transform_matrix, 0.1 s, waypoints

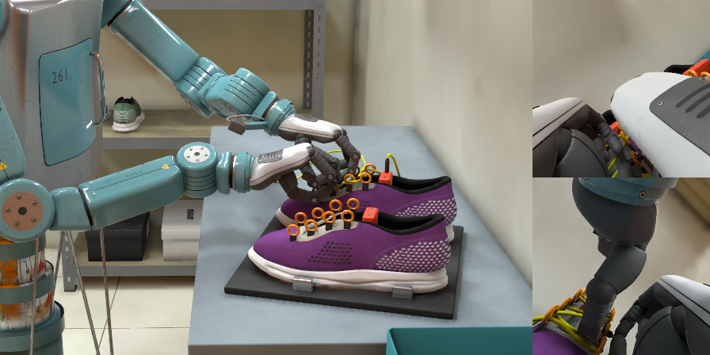R 614 -41 95, 76 22 -61, 63 -2 77, 0, tips 18 38 106, 19 51 108, 7 44 63. L 614 -11 97, 40 -18 -90, -91 0 -41, 6, tips 18 -31 106, 18 -62 108, 6 -43 74. Base. Camera 839 -1374 555, -23 92 -31, 97 25 1
right matrix: -0.160 0.633 0.757 0.614 0.974 -0.022 0.224 -0.041 0.158 0.774 -0.613 0.095; gripper: 0.000; thumb: 0.018 0.038 0.106; index: 0.019 0.051 0.108; middle: 0.007 0.044 0.063
left matrix: -0.076 -0.912 0.402 0.614 -0.984 0.004 -0.177 -0.011 0.160 -0.409 -0.898 0.097; gripper: 0.006; thumb: 0.018 -0.031 0.106; index: 0.018 -0.062 0.108; middle: 0.006 -0.043 0.074
base: 0.000 0.000 0.000

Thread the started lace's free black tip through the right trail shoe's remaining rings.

right matrix: -0.167 0.636 0.754 0.614 0.976 -0.001 0.217 -0.046 0.138 0.772 -0.620 0.095; thumb: 0.019 0.049 0.100; index: 0.022 0.040 0.100
left matrix: -0.079 -0.912 0.402 0.614 -0.978 -0.007 -0.208 -0.011 0.193 -0.409 -0.892 0.104; gripper: 0.007; index: 0.018 -0.061 0.108
